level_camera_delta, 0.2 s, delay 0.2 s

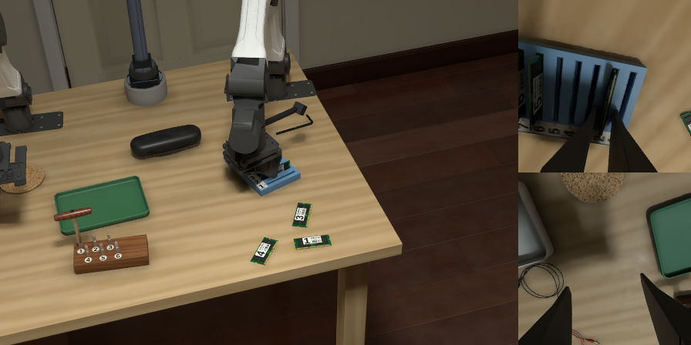R -546 1063 1282, -1 100 7, 98 -1 17, 75. L -21 1155 1387, 0 100 1, 55 1 -84, 19. Camera 1183, -3 64 77, 100 4 0

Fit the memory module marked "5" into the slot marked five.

R500500500 L500494496499500500499
